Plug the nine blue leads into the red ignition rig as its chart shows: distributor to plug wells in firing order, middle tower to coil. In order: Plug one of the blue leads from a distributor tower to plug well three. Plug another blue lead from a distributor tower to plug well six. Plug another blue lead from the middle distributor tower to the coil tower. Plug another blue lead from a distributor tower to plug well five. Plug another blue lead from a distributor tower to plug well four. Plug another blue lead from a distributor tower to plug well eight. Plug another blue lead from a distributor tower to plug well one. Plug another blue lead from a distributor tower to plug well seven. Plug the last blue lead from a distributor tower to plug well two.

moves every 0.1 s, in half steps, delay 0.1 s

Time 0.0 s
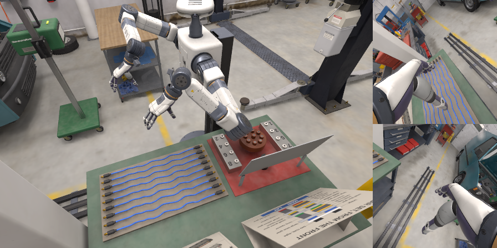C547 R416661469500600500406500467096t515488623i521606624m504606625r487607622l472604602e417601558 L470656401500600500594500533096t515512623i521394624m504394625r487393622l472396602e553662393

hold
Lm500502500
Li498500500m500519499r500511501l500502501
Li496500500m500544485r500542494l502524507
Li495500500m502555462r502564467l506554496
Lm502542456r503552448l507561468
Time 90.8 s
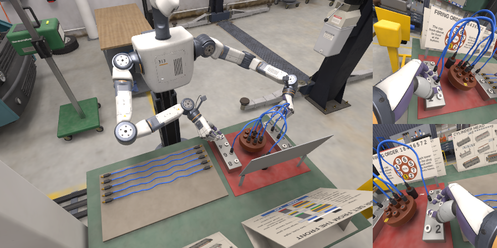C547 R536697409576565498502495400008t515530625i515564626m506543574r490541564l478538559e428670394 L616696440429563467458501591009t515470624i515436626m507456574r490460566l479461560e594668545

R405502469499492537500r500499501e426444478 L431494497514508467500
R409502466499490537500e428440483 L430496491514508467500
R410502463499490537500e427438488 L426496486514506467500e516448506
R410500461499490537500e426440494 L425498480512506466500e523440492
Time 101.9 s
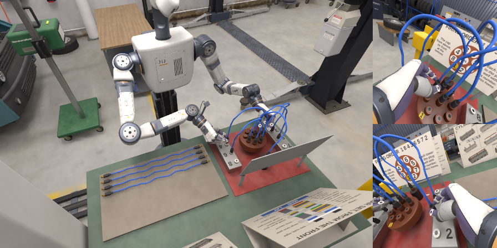C547 R547701408584554499501496400003t516534624i516559626m506545563r489543556l478542551e432675398 L594691413471552420407504536003t515466624i516441626m507455563r490457556l478458551e558707529

R500512500 L500514500
R500508500
hold
hold
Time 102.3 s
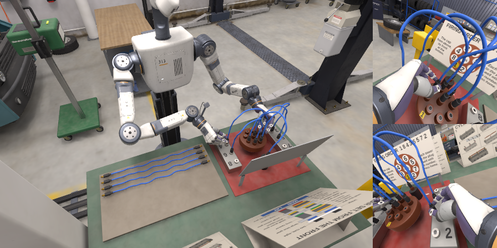C547 R547703408584554499501496400003t516534624i516559626m506545563r489543556l478542551e432676399 L594693413471552419407504536003t515466624i516441626m507455563r490457556l478458551e557707530

hold
R500502500t500513496i502487496
R500504500t500518493i503482493 L500504500t501484495i503515495
R500512502498500499500t502527488i505473487m500499501r500500501 L500512500500500502500t502480493i504520493
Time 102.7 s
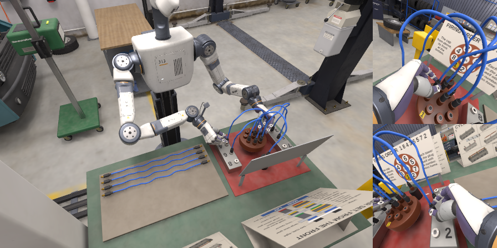C547 R547703408584554499501496400003t516534624i516560626m506545563r489543556l478542551e432676399 L594693413471552419407504536003t515466624i516441626m507455563r490457556l478458551e557707530

R500522502495500497500t503534483i506466481e496520516 L500522500t502477491i504522491
R501526504t503537480i507463478e493528520 L498526499502500501500t502473489i504527488
R503526505t503538479i508462477m500501500e495528520 L495528497t501470486i503530485
R503528505m500501499r500500499e498522515 L495530497t502467484i505534482
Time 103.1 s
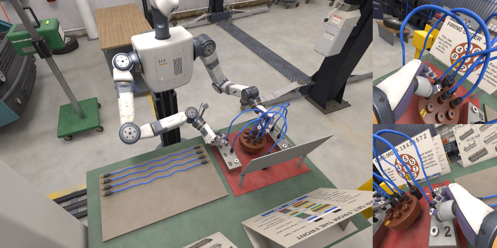C547 R546705408586552497501493400001t517536624i516559626m506544563r490543556l478542551e431679401 L594695414471551419407504536002t517465624i516441626m507455563r490457556l478458551e556707531

R503530505t503537480i508461477 L495532497t503464481i507537479
R505524503 L495532497t504462479i508542475
R505524503 L495532497
R505524503
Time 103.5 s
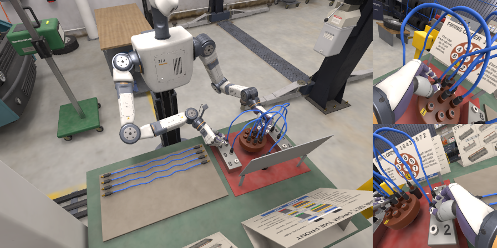C547 R546706409586551497500493400000t518538623i516561626m506545563r490543556l478542551e430682403 L593696414472551419407505535000t517462623i517439627m507455563r490457556l478458551e555707531

R505522503 L499522496i508544474
R504516499 L501516496
R503508497 L505508495
R501500496 L505500497
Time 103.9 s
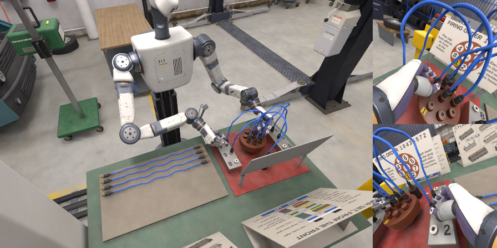C547 R547706408586551497501493400000t518538623i516561626m506545563r490543556l478542551e430682403 L593696414472551419407504535000t517461623i516438627m507455563r490457556l478458551e555707532

R501496496 L505496497
R501496496 L505496497
hold
hold
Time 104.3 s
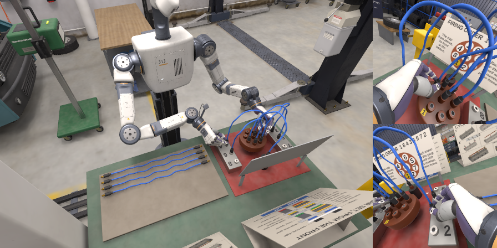C547 R547706408585553498501494400001t516537623i515560626m506545562r490543556l478542551e430681402 L594696413471552420407503536000t516462623i516439626m507455563r490457556l478458551e556707531

Rt502520492i504478491 Lt503480492i504524491
Rt501500500i500499500 Lt501500500i500501500
Rt500498500i500502500 Lt500502500i500498500
Rt500497500i499504500 Lt500503499i499495499
Rt500498499i499504499 Lt500504499i499495499m500500502r500501502l500501501
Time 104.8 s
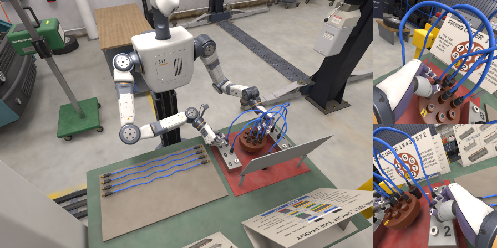C547 R547705408585553498501494400004t516534624i515561626m506545562r490543556l478542551e430681402 L594696413471552420407503536004t516465624i516438627m507455563r490457556l478458551e556707531

Ri500503500 Lt500504500i499497499m500500504r500500504l501502505
Ri500501500 Lt500504501i499500500m500501504r500501504l500501504
Lt500502501i500502500m500501507r500502506l501502504
R492494500 L502494508t500500501m499500504r500502505l501501504
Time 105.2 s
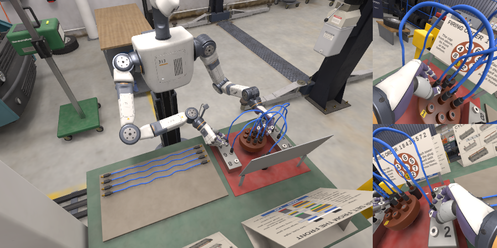C547 R547705408585552498501494400008t516532623i515565626m506545562r490543556l478542551e430681402 L594696413471552420407503536010t515470624i515434626m507455566r490458559l478460554e556707531

R480482501e483488490 L507482519m499499504r500501504l501501504
R469474500t500499501i500499500m500499503r500498502l500499502e474484486 L504472532i500501500m500500502
R466476496t500498501m500499504r500499504l500499503e470486487 L496470540m500500502r500500502
R458484488m500499508r500498507l501498506e458486488 L475476548500502500500m500500502
